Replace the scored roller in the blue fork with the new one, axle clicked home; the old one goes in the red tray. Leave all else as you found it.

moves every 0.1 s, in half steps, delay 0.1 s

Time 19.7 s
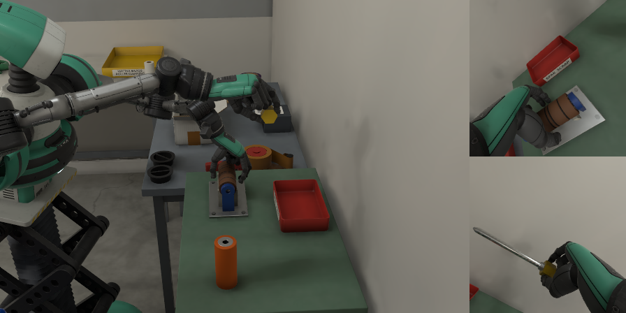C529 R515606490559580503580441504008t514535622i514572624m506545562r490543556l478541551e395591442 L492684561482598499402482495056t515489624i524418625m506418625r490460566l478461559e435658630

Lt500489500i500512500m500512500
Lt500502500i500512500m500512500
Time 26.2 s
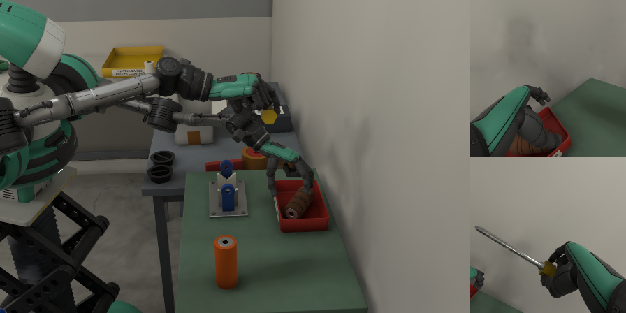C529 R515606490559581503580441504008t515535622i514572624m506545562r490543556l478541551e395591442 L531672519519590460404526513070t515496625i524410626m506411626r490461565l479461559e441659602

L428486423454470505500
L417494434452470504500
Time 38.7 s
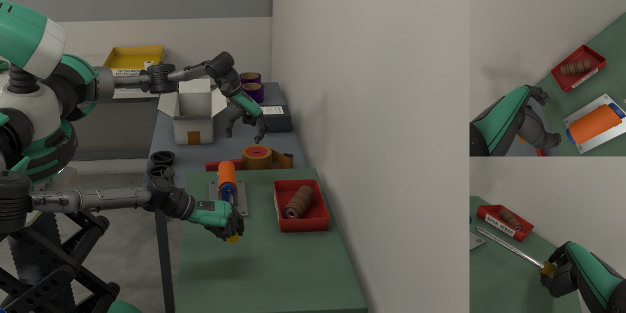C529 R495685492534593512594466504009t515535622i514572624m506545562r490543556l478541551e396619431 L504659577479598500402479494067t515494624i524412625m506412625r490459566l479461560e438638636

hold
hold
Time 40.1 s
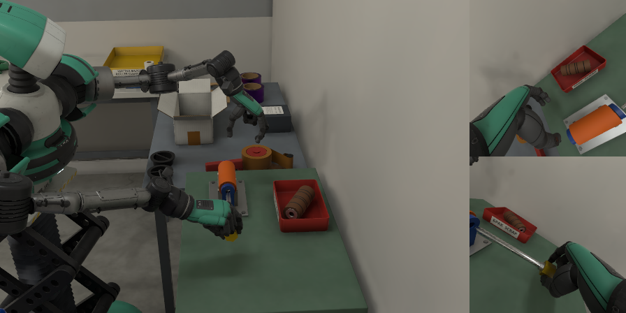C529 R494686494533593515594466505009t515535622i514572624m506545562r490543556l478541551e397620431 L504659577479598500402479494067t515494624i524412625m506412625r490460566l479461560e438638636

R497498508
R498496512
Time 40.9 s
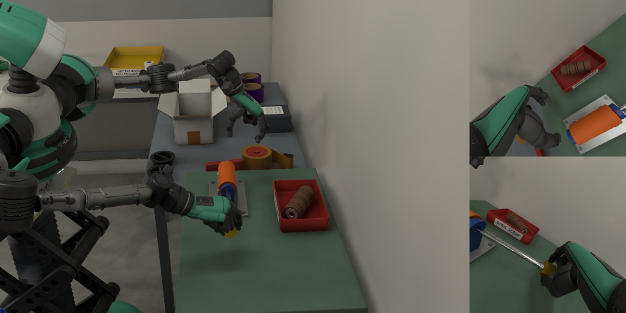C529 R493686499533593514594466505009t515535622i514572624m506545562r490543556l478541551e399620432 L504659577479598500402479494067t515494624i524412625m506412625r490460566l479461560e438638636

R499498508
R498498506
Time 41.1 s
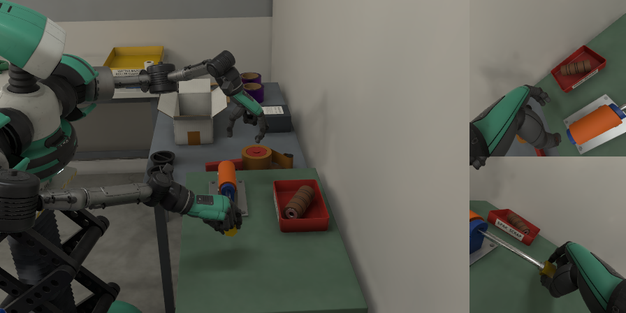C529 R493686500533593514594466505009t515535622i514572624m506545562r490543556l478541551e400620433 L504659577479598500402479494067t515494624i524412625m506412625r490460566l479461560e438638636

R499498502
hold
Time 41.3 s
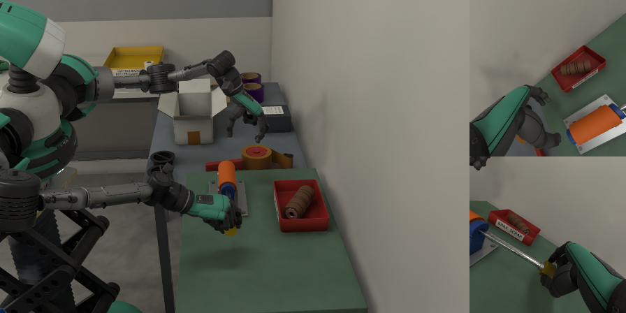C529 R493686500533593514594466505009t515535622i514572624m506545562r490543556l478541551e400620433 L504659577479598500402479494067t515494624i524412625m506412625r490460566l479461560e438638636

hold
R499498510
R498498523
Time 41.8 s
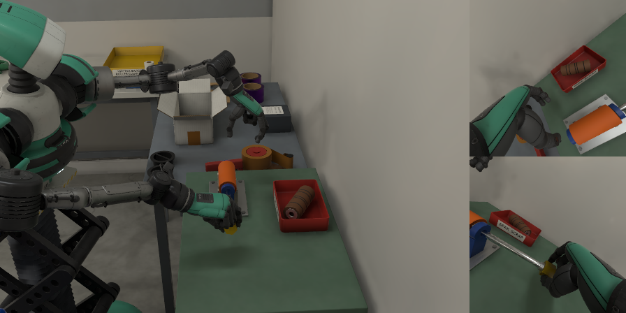C529 R493686503533593514594466505009t515535622i514572624m506545562r490543556l478541551e402620435 L504659576479598500402479494067t515494624i524412625m506412625r490460566l479461560e438638636

R495498549
R496496547
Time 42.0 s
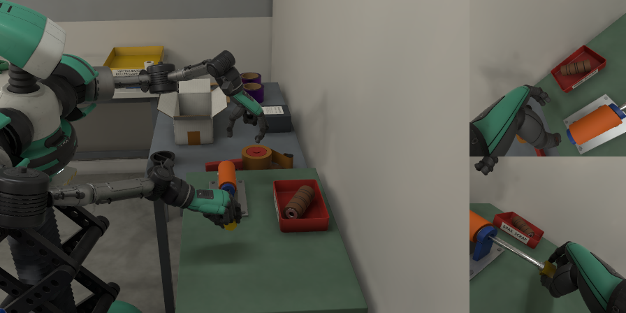C529 R493686508533593514594466505009t515535622i514572624m506545562r490543556l478541551e405620437 L504659577479598500402479494067t515494624i524412625m506412625r490460566l479461560e438638636

R497498539
R498498529500500500500t504531485i509453477
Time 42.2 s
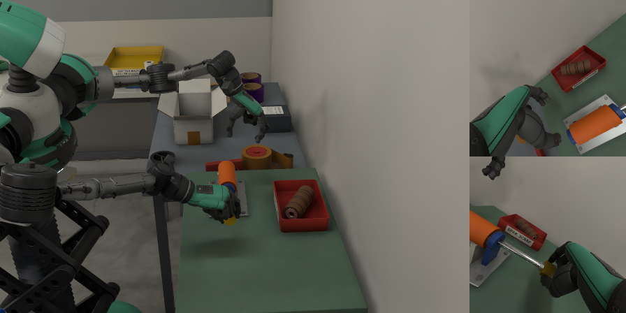C529 R493686513533593514594466505009t515535622i514572624m506545562r490543556l478541551e407620440 L504659577479598500402479494067t515494624i524412625m506412625r490460566l479461560e438638636

R500500517t501511496i503482496
R498498512t501500500i500501500 L499498502
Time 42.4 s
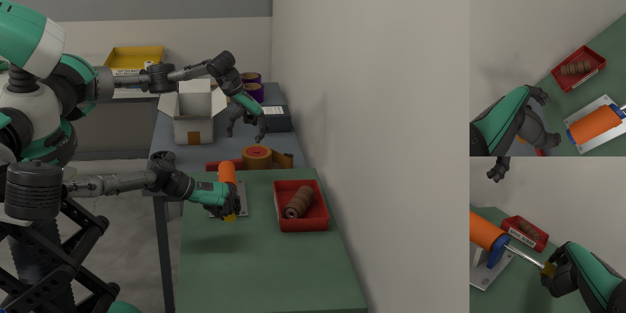C529 R493686515533593514594466505009t513534623i514571624m506545562r490543556l478541551e408620441 L504659576479598500402479494067t515494624i524412625m506412625r490460566l479461560e438638636

Rt501501499i500503500
Rt501501499i500504500
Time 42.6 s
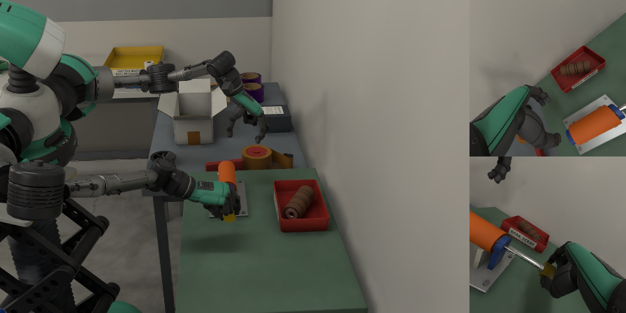C529 R493686515533593514594466505012t513531623i514572624m506545562r490543556l478541551e409620441 L504659576479598500402479494067t515494624i524412625m506412625r490460566l479461560e438638636

Rt501500500i500502500
R501500498t501499500
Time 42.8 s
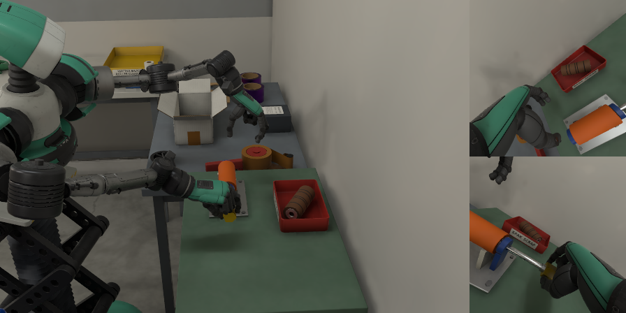C529 R493685516533593514594466505013t514531623i514575624m506545562r490543556l478541551e409620441 L504659577479598500402479494067t515494624i524412625m506412625r490460566l479461560e438638636

R501500485
R500500470i500499500
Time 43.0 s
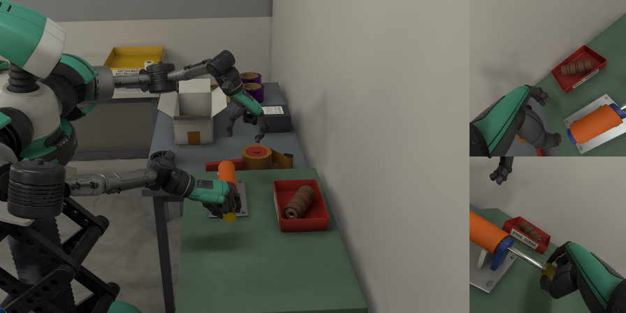C529 R493686516533593514594466505014t515531623i514575624m506545562r490543556l478541551e408620441 L504659577479598500402479494067t515494624i524412625m506412625r490460566l479461560e438638636

R501500456i500498500
R499500449498500499500i500496500
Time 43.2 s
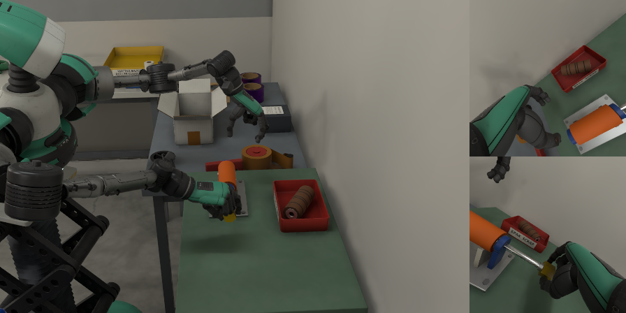C529 R493686512533593514594466505014t515530623i514575624m506545562r490543556l478541551e406620438 L504659577479598500402479494067t515494624i524412625m506412625r490460566l479461560e438638636

R490502462492504499500t500499500m500500501r500499501l500500501
R480506484485506499500t500494501m500499505r500498503l500500503
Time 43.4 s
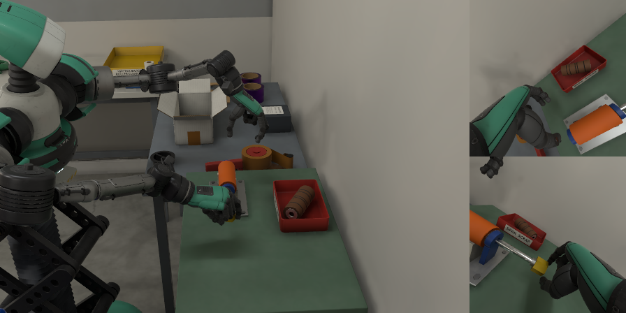C529 R493686507533593513594466505013t515531623i514572624m506545562r490543556l478541551e403620436 L504659577479598500402479494067t515494624i524412625m506412625r490460566l479461560e438638636

R476508506485506499500t500492501i500499501m500499506r500499503l500499503
R479506518487506500500t500493501i500500501m500500506r500499506l501498505
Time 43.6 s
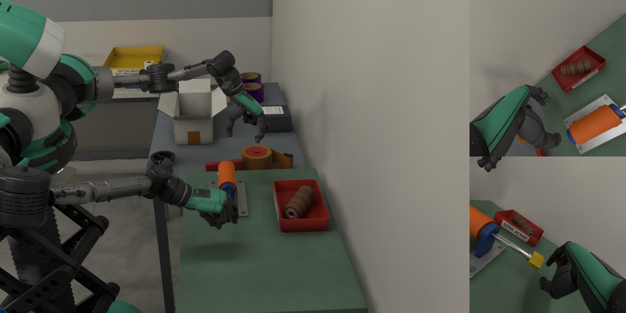C529 R490687506534594507594466505015t515528623i514571624m506544565r490542558l478541553e404620436 L504659577479598500402479494067t515494624i524412625m506412625r490460566l479461560e438638636

R486504533491504501500t500495501m500500506r500499505l501499503
R491500548i501501501m500500505r500500504l500500503e531490532
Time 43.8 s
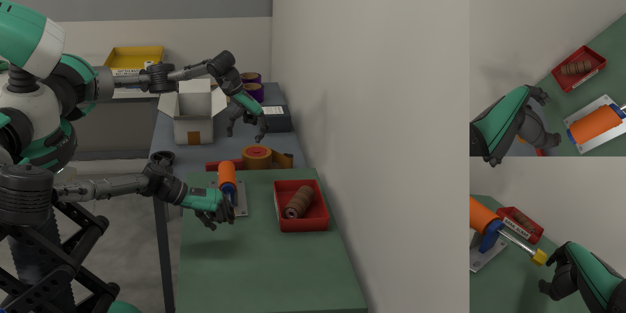C529 R488687508534594503594466504019t515523624i514572625m506544569r490541561l478540556e406620439 L504659577479598500402479494067t515494624i524412625m506412625r490460566l479461560e438638636

R495500556i501500500m500499504r500500502l500500502
R493498566m500500502r500500502
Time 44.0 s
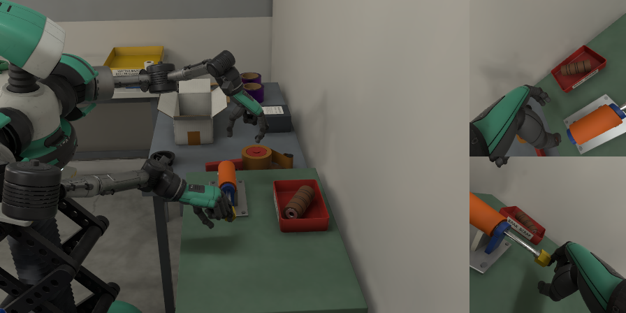C529 R488687511534594501594466503022t514521624i514574625m506544572r490541564l478540557e409619442 L504659576479598500402479494067t515494624i524412625m506412625r490460566l479461560e438637636

R493498578
R495498579i502497500l501500501
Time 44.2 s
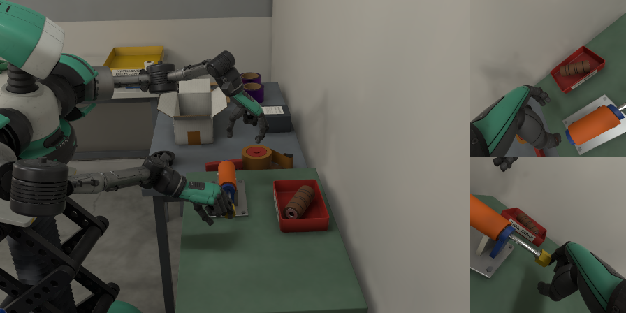C529 R488687516534594502594466502023t514521624i514574625m506543573r490541565l478540558e413619446 L504659575479598501402479494067t515494624i524412625m506412625r490460566l479461560e438638635

R494498576
R493498574i502497500
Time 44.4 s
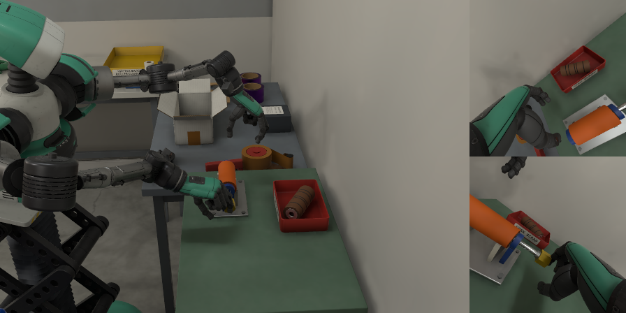C529 R488687523534594501594466502022t514521624i514573625m507543573r490541565l479540559e416620450 L504659576479598500402479494067t515494624i524412625m506412625r490460566l479461560e438638636

R494500564l500499501
R494498551i503496500
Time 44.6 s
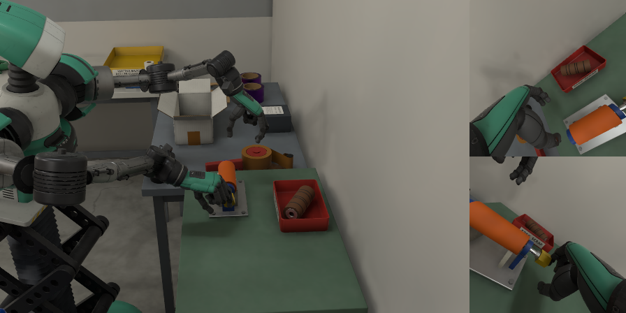C529 R487687529534594501594466502022t514521624i514573625m507543573r490541565l479540559e418620454 L504659576479598500402479494067t515494624i524412625m506412625r490460566l479461560e438637636

R495498537
hold
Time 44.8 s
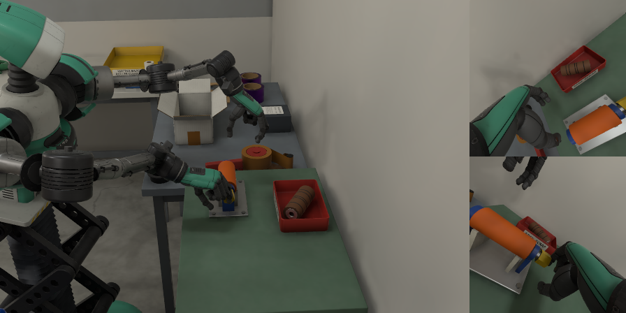C529 R487687531534594501594466501022t514521624i514573625m507543573r490541565l478539560e419620456 L504659576479598500402479494067t515494624i524412625m506412625r490460566l479461560e438637636

hold
hold
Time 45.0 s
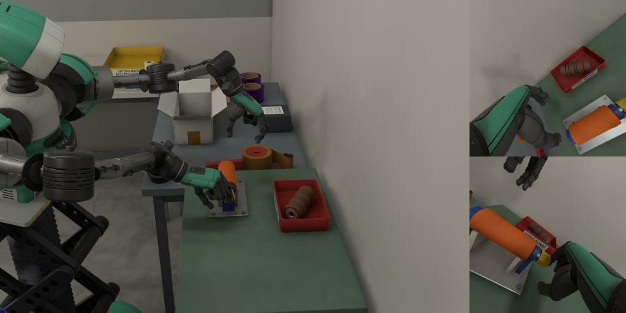C529 R487687531534594501594466501022t514521624i514573625m507543573r490541565l478539560e419621456 L504659576479598500402479494067t515494624i524412625m506412625r490460566l479461560e438638636

R495500509
R496498492t501497500i504500501
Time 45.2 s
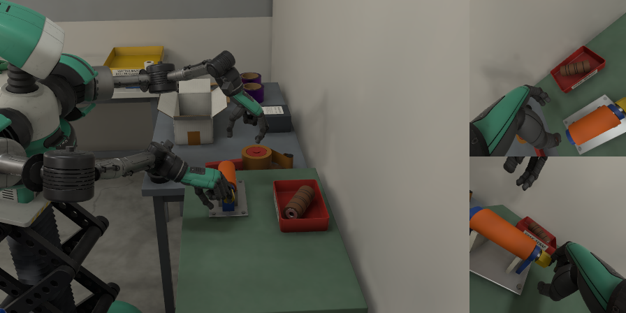C529 R487687531534594502594466501022t514521624i514573625m507543573r490541565l478539560e419621455 L504659576479598500402479494067t515494624i524412625m506412625r490460566l479461560e438638636

R497486471t500495500i504502501m500500501r500499501
R495470454t500496500i503503501
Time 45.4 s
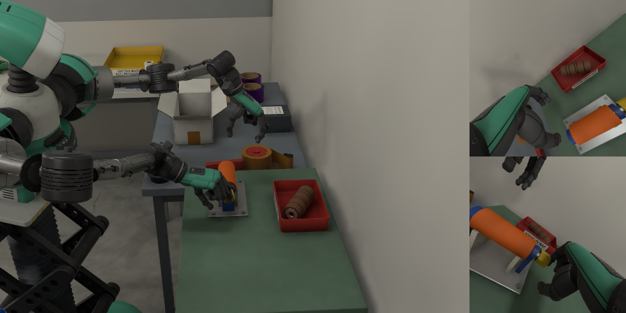C529 R487687530534594502594466503024t515520624i516573626m506544574r490541565l478539560e417620452 L504659577479598500402479494067t515494624i524412625m506412625r490460566l479461560e438638636

R493442449i500503500
R489424460i498503499e462454463
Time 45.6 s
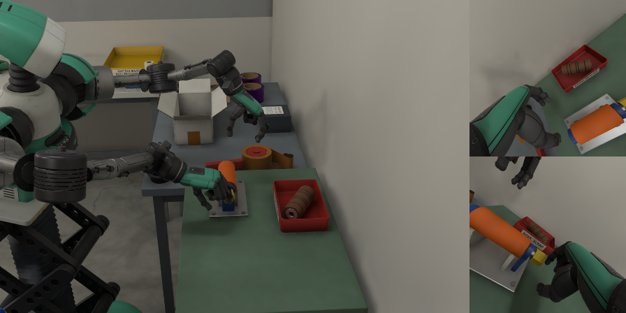C529 R487683525534594502594466504027t515517624i518575626m507543574r490540566l478539560e413617447 L504659578479598500402479494067t515494624i524412625m506412625r490460566l479461560e438638636

R492430476i497502499e470456477
R494452487
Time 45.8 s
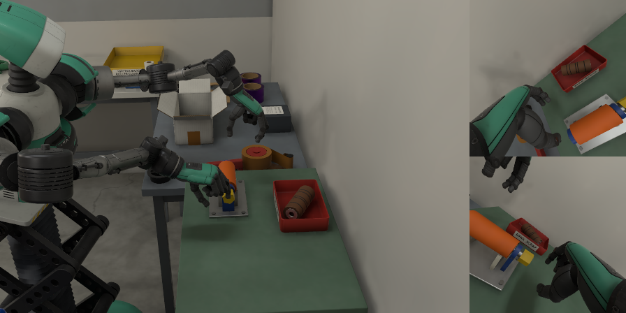C529 R485675521534594502594466504028t515517624i517577626m507543574r490540566l478539560e410612444 L504659577479598500402479494067t515494624i524412625m506412625r490460566l479461560e438638636

R498474495i499500500
hold
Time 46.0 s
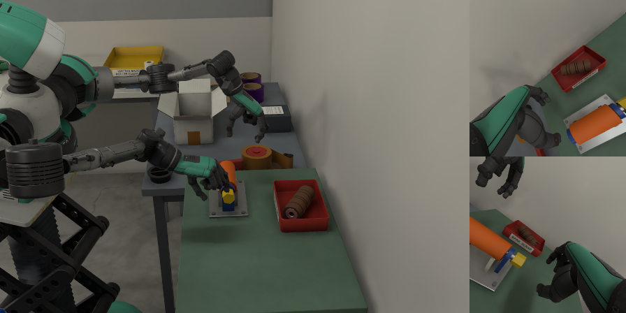C529 R485670520534594502594466504028t515517624i515577625m507543574r490540566l478539560e408610443 L504659577479598500402479494067t515494624i524412625m506412625r490460566l479461560e438638636

hold
hold
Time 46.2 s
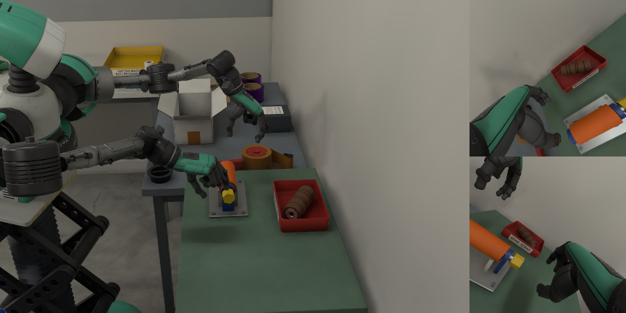C529 R485670520534594502594466504028t515517624i515577625m507543574r490540566l478539560e408610443 L504659577479598500402479494067t515494624i524412625m506412625r490460566l479461560e438638636

hold
hold
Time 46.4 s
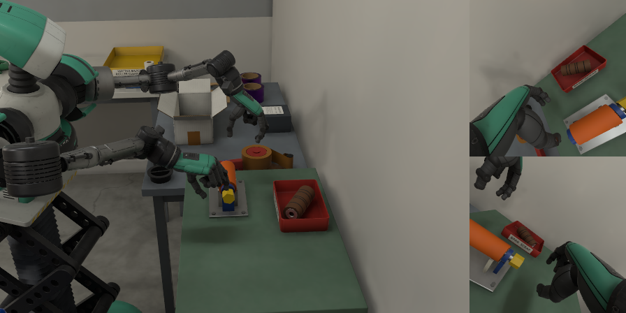C529 R485670520534594502594466504028t515517624i515577625m507543574r490540566l478539560e408610443 L504659577479598500402479494067t515494624i524412625m506412625r490460566l479461560e438638636

R502500501
hold
R500500500
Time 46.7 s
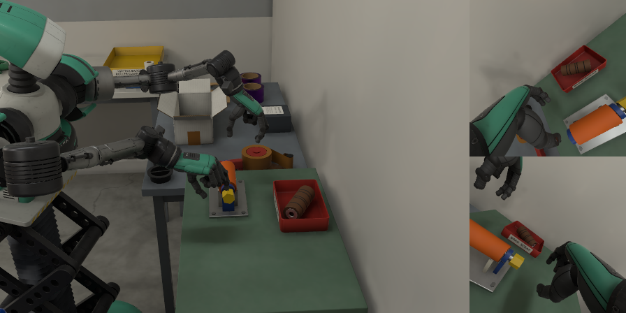C529 R485670520534594502594466504028t515517624i515577625m507543574r490540566l478539560e409610444 L504659577479598500402479494067t515494624i524412625m506412625r490460566l479461560e438638636

hold
hold
